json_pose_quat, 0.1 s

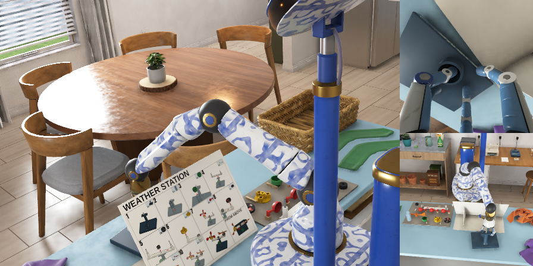R 563 223 39, 0 0 -100, -37 93 0, 43, tips 0 -29 146, 26 15 147, -26 15 147. Base. Camera -582 975 1048, 67 -60 -43, -70 -71 -10
{"arm": {"position": [0.563, 0.223, 0.039], "rotation": [0.002, 0.188, -0.982, 0.000], "gripper": 0.043, "thumb": [0.000, -0.029, 0.146], "index": [0.026, 0.015, 0.147], "middle": [-0.026, 0.015, 0.147]}, "base": [0.000, 0.000, 0.000]}

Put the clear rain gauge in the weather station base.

{"arm": {"position": [0.563, 0.223, 0.044], "rotation": [0.002, 0.187, -0.982, 0.000], "gripper": 0.050, "thumb": [0.000, -0.035, 0.146], "index": [0.030, 0.018, 0.147], "middle": [-0.031, 0.017, 0.147]}}
